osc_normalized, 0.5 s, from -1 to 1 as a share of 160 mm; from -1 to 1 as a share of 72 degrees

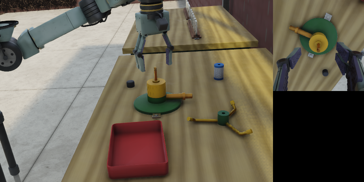R 655 -375 137, 0 0 -100, -100 2 0, 78. Base. Camera 339 -1166 431, 28 87 -41, 94 -34 -8

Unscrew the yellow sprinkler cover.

[-0.003, 0.000, -0.329, 0.002, -0.001, -0.005, -0.16, 0.000, 0.000, 0.000]
